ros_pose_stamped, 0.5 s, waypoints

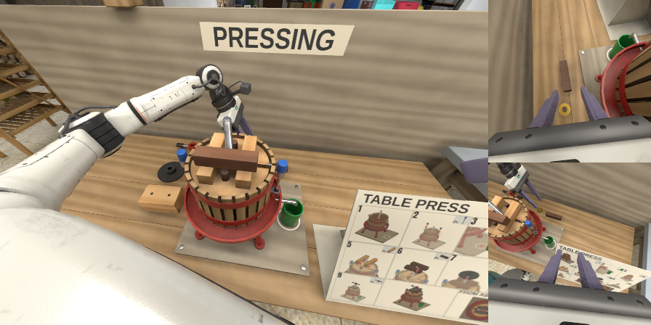R 350 -176 400, 45 21 -87, 42 -91 0, 38. L 572 182 136, 12 -47 -87, -97 -25 0, 54. Base. Camera 143 31 529, 63 27 -73, 39 -92 0
right_pose: {position: {x: 0.3502, y: -0.1759, z: 0.4003}, orientation: {x: -0.943, y: -0.209, z: -0.252, w: 0.053}}
right_gripper: {position: 0.0383}
left_pose: {position: {x: 0.5725, y: 0.1819, z: 0.1358}, orientation: {x: 0.764, y: -0.594, z: 0.199, w: 0.155}}
left_gripper: {position: 0.0543}
base: {forward: 0.0000, left: 0.0000, turn_left: 0.000}

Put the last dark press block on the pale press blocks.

right_pose: {position: {x: 0.3503, y: -0.1761, z: 0.4002}, orientation: {x: -0.943, y: -0.209, z: -0.252, w: 0.054}}
left_pose: {position: {x: 0.5966, y: 0.1378, z: 0.0458}, orientation: {x: 0.770, y: -0.583, z: 0.208, w: 0.156}}
